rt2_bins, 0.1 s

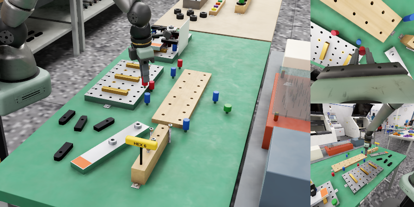R 254 -445 942, 8 -6 -99, -55 -83 1, 20. Base. Camera -693 -1235 1547, 68 53 -50, 63 -78 3

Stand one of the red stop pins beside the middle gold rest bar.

0 138 147 128 128 127 134 254 128 128 128
